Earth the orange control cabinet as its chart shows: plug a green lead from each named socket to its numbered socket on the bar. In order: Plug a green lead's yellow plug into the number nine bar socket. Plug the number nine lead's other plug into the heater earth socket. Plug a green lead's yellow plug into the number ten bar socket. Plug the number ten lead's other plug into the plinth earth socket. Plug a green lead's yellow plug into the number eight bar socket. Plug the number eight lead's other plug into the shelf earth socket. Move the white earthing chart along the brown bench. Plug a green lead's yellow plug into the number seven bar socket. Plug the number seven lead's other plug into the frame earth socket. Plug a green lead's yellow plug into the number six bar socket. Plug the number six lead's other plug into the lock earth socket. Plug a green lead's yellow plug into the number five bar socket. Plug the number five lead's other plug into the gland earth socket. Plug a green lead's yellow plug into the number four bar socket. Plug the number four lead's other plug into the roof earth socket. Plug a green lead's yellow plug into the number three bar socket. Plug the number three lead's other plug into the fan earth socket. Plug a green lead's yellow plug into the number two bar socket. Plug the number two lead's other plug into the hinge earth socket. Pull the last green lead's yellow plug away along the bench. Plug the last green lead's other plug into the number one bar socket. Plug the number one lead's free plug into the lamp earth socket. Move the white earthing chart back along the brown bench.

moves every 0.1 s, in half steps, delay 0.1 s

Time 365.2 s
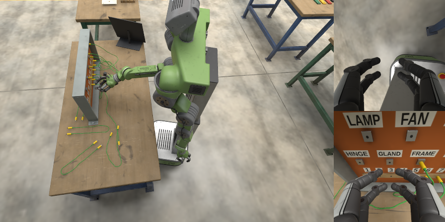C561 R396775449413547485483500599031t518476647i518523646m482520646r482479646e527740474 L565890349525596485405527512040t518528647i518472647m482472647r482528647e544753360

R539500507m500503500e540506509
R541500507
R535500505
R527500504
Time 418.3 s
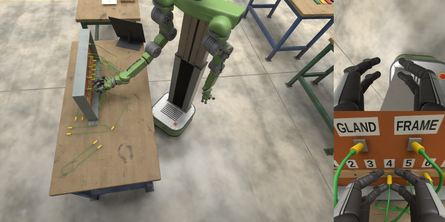C561 R382796461408536486485500599022t518481646i518519647m482509643r482491643e492745518 L633890504525596515442527423040t518528647i518472647m482472647r482528647e614753492

R480496497
R475498497
R474498495
R474496495
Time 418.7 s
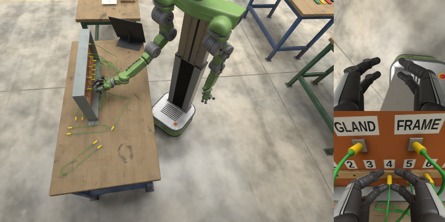C561 R381797461408536486485500599022t518481646i518519647m482509642r482491643e490745517 L634890504525596515442527423040t518528647i518472647m482472647r482528647e614753492

R483498498
R497500500
R503502500
R508502501
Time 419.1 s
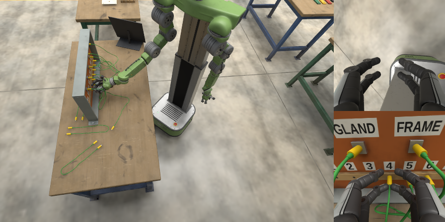C561 R380796461408536486485501599022t518481646i518519647m482509642r482491643e491745517 L633890504525596515442527423040t518528647i518472647m482472647r482528647e614753492

hold
hold
R504500502
hold
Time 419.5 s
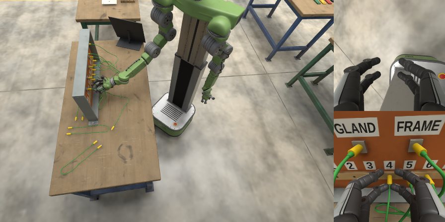C561 R380796461408535486485501599022t518481646i518519647m482509643r482491643e491745518 L633890504526596515442527423040t518528647i518472647m482472647r482528647e614753492

Rt500498500i500502500m500510503r500490503
Rt500494500i500506500m500520504r500479504
R503500500m500523504r500476504
R503498500m500511502r500488501
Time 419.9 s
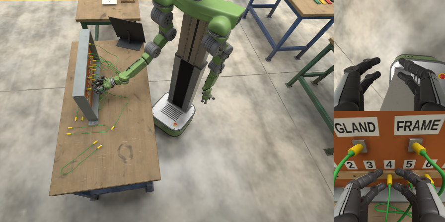C561 R381796461408535486485501599031t518476646i518523647m482525647r482475647e491745518 L633890504526596515442527423040t518528647i518472647m482472647r482528647e614753492

R510498503m500501500r500499500
R525496503m500497500r500504500
R539492505r500503500
R548486506
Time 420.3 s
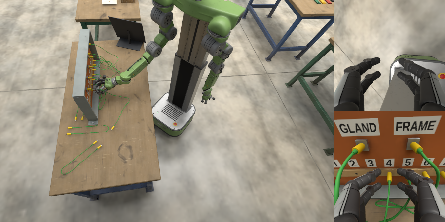C561 R386795462408535485485501599034t518475646i518525647m482526647r482474647e495745520 L633890504526596515442527423040t518528647i518472647m482472647r482528647e614753492

R549486508m500499500
R539488505
R526492505
R511496501
